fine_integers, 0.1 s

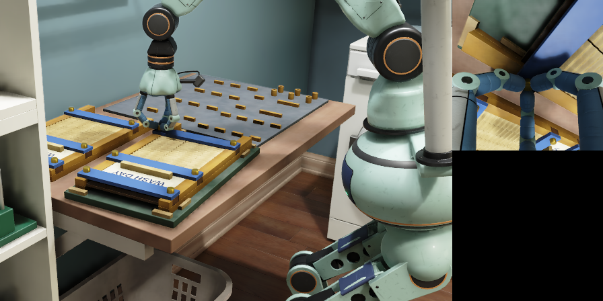R 482 46 54, 0 1 -100, 18 98 1, 9, tips 0 -12 131, 11 6 132, -11 6 131. Base. Camera 148 1351 550, 12 -92 -38, -99 -15 4
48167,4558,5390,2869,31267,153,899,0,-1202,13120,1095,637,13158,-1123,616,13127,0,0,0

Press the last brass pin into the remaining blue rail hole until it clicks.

48163,4560,5647,2863,31279,152,0,0,192,12187,-741,-448,11597,658,-361,11648,-6,-16,-1
